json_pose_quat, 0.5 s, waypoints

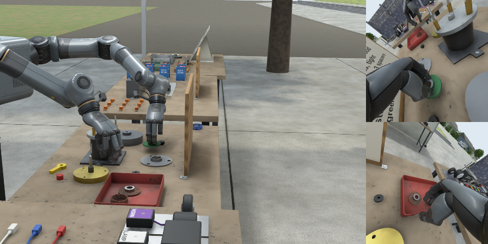R 724 -219 112, 1 0 -100, 97 -26 1, 30, tips 17 23 123, 26 70 124, 6 70 124, -13 40 67. L 665 161 46, 0 0 -100, -42 91 0, 19, tips 16 -30 123, 25 -67 125, 6 -64 124, -13 -41 58. Base. Camera 1490 -1343 591, -40 87 -27, 91 42 1
{"right": {"position": [0.724, -0.219, 0.112], "rotation": [0.002, 0.793, 0.609, 0.002], "gripper": 0.030, "thumb": [0.017, 0.023, 0.123], "index": [0.026, 0.070, 0.124], "middle": [0.006, 0.070, 0.124], "ring": [-0.013, 0.040, 0.067]}, "left": {"position": [0.665, 0.161, 0.046], "rotation": [0.000, -0.217, 0.976, -0.002], "gripper": 0.019, "thumb": [0.016, -0.030, 0.123], "index": [0.025, -0.067, 0.125], "middle": [0.006, -0.064, 0.124], "ring": [-0.013, -0.041, 0.058]}, "base": [0.000, 0.000, 0.000]}

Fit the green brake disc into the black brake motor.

{"right": {"position": [0.723, -0.220, 0.112], "index": [0.025, 0.070, 0.124], "ring": [-0.013, 0.040, 0.066]}, "left": {"position": [0.627, 0.108, 0.135], "rotation": [0.002, -0.226, 0.974, -0.002], "gripper": 0.004, "thumb": [0.019, -0.048, 0.117], "index": [0.024, -0.055, 0.122], "middle": [0.006, -0.056, 0.121], "ring": [-0.013, -0.042, 0.056]}, "base": [0.000, 0.000, 0.001]}
